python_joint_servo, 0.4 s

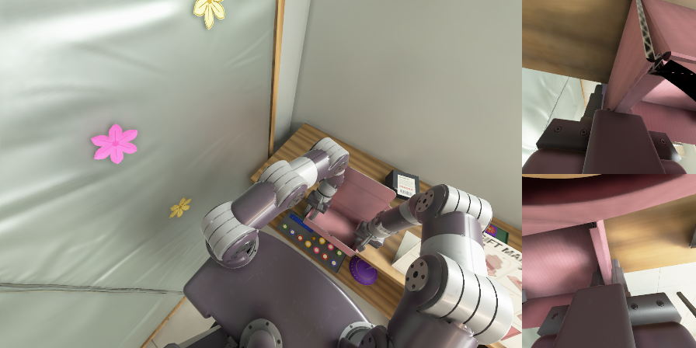R joints -8 54 29 87 1 11 7, 427 -138 788, -1 0 -100, 0 -100 0, 13. L joints -14 75 10 73 6 50 9, 390 87 782, -47 3 -88, 0 -100 -3, 26. Torso joints 769. Base. Head 39 56. Camera -8 44 1633, 43 35 -83, 63 -78 0
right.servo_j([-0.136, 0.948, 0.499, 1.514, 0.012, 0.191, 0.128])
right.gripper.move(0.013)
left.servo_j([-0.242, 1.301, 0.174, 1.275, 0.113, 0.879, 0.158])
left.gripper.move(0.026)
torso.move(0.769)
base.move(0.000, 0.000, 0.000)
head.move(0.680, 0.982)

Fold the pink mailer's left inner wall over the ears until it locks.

right.servo_j([-0.141, 0.949, 0.498, 1.513, 0.009, 0.189, 0.127])
right.gripper.move(0.000)
left.servo_j([-0.229, 1.248, 0.194, 1.324, 0.136, 0.848, 0.114])
left.gripper.move(0.032)
torso.move(0.768)
